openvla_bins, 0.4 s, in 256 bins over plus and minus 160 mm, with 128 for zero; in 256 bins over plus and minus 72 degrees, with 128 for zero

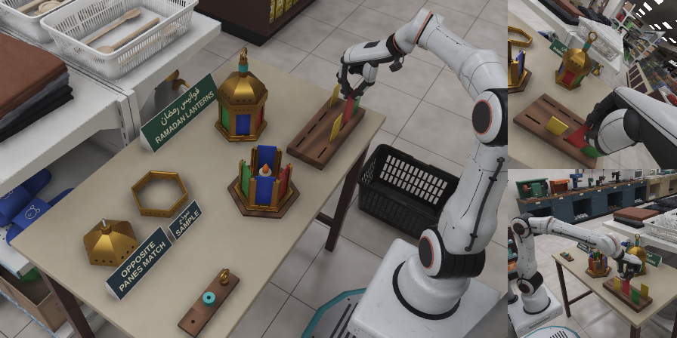R 293 -227 1406, -4 66 75, -83 -45 34, 0, tips 21 56 176, 33 77 178, 9 76 178, -14 58 84, -30 58 76. Base. Camera 1059, 5 -66 -75

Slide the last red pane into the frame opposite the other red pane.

123 93 80 128 128 128 0 128 128 128 128 128 128 128 128 128 127 129 126 128 129 126 128 128 128
